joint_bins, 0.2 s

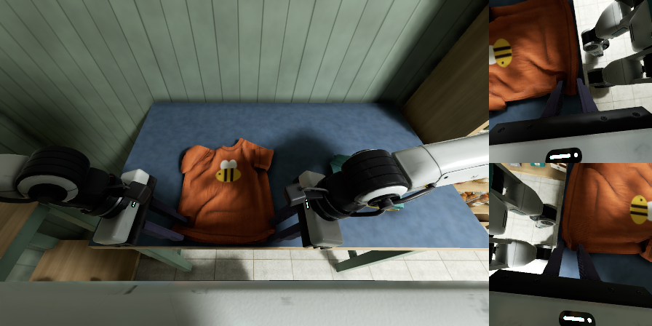R joints 96 47 -118 139 -107 50 5, 276 -76 23, 0 37 -93, 100 -1 0, 30. L joints 100 68 -122 140 -98 52 -20, 278 157 24, 0 -37 -93, -100 1 0, 30. Torso joints 322. Base. Head 0 54. Camera 143 0 480, 58 0 -81, 0 -100 0

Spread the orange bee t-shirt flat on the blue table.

131 131 130 130 133 130 126 60 131 130 130 129 132 131 126 61 128 128 128 128 128 128
